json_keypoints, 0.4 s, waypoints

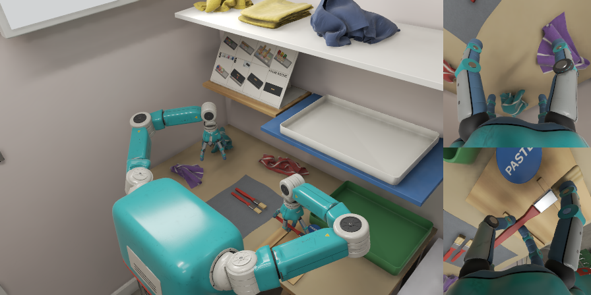R 420 -157 72, 0 0 -100, -100 0 0, 11, tips 0 -13 123, 82 0 119, 0 11 123, -81 0 119. L 487 353 141, 0 0 -100, -100 -1 0, 126, tips 0 73 123, 73 0 123, 0 -73 123, -73 0 123. Base. Camera -340 -722 1153, 51 62 -59, 73 -68 -8
{"right": {"points": [419.1, -156.9, 191.7, 434.9, -157.0, 71.8, 404.3, -157.1, 71.6], "thumb": [0.0, -12.6, 122.6], "index": [81.6, 0.0, 118.6], "middle": [0.0, 11.4, 122.8], "ring": [-80.7, 0.0, 118.8]}, "left": {"points": [487.4, 353.5, 261.2, 414.4, 352.9, 141.1, 560.5, 354.0, 141.2], "thumb": [0.0, 72.7, 123.1], "index": [72.8, 0.0, 123.1], "middle": [0.0, -72.8, 123.1], "ring": [-72.8, 0.0, 123.1]}, "base": [0.0, 0.0, 0.000]}

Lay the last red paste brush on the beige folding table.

{"right": {"points": [427.1, -75.5, 195.0, 436.9, -75.4, 74.9, 416.9, -75.4, 75.0], "thumb": [0.0, -0.5, 115.5], "index": [75.8, 0.0, 122.0], "middle": [0.0, -5.5, 112.8], "ring": [-77.7, 0.0, 120.7]}, "left": {"points": [485.8, 353.6, 260.8, 414.5, 353.5, 139.7, 560.5, 353.8, 141.8]}, "base": [-0.1, 0.0, 0.000]}
